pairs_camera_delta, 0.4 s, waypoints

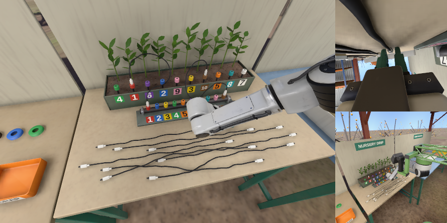R 288 48 638, 80 24 55, -20 -75 63, 19. Base. Head -12 50. Camera 538, 0 -64 -77

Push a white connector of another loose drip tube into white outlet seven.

position x=+0 y=+0 z=+0 rotation rx=-0.1 ry=-0.1 rz=+0.0 grip=-17 | base forward=+0 left=+0 turn_left=+0.0
